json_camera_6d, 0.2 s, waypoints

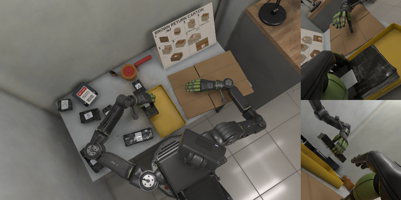R 264 -61 1474, -80 15 59, -60 -6 -80, 96, tips 15 -13 122, 21 106 124, 4 106 125, -13 107 122, -28 104 102. L -19 26 1418, 13 28 95, -88 47 -2, 72, tips 15 -1 125, 21 -87 125, 4 -88 125, -12 -86 122, -28 -87 109. Base. Camera 1482, -6 -28 -96
{"right": {"position": [0.264, -0.061, 1.474], "rotation": [0.083, 0.988, -0.133, -0.597, -0.057, -0.800], "gripper": 0.096, "thumb": [0.015, -0.013, 0.122], "index": [0.021, 0.106, 0.124], "middle": [0.004, 0.106, 0.125], "ring": [-0.013, 0.107, 0.122], "little": [-0.028, 0.104, 0.102]}, "left": {"position": [-0.019, 0.026, 1.418], "rotation": [0.452, 0.838, -0.307, -0.883, 0.469, -0.019], "gripper": 0.072, "thumb": [0.015, -0.001, 0.125], "index": [0.021, -0.087, 0.125], "middle": [0.004, -0.088, 0.125], "ring": [-0.012, -0.086, 0.122], "little": [-0.028, -0.087, 0.109]}, "base": [0.000, 0.000, 0.000]}

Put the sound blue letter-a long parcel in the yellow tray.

{"right": {"position": [0.264, -0.061, 1.475], "rotation": [0.083, 0.988, -0.133, -0.596, -0.058, -0.801], "gripper": 0.096, "thumb": [0.015, -0.017, 0.120], "index": [0.021, 0.106, 0.124], "middle": [0.004, 0.106, 0.125], "ring": [-0.013, 0.107, 0.122], "little": [-0.028, 0.104, 0.102]}, "left": {"position": [0.008, 0.040, 1.428], "rotation": [0.487, 0.824, -0.289, -0.872, 0.437, -0.221], "gripper": 0.057, "thumb": [0.013, -0.035, 0.123], "index": [0.020, -0.061, 0.122], "middle": [0.004, -0.084, 0.125], "ring": [-0.012, -0.078, 0.122], "little": [-0.028, -0.084, 0.110]}, "base": [0.000, 0.000, 0.000]}
